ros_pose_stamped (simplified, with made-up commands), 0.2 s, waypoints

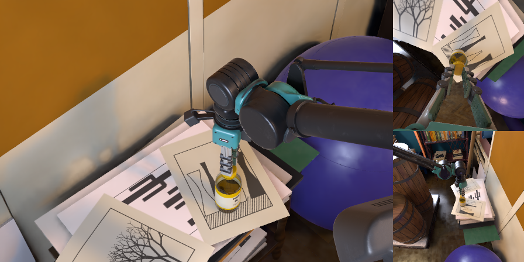R 94 679 786, 0 0 -100, 83 55 0, 19. Camera -405 69 1937, 34 50 -80, 81 -58 -2
pose: {position: {x: 0.0937, y: 0.6788, z: 0.7864}, orientation: {x: 0.473, y: 0.881, z: 0.001, w: 0.000}}
gripper: {position: 0.0186}

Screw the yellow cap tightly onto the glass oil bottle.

pose: {position: {x: 0.0941, y: 0.6780, z: 0.7907}, orientation: {x: 0.483, y: 0.874, z: 0.029, w: -0.037}}
gripper: {position: 0.0589}
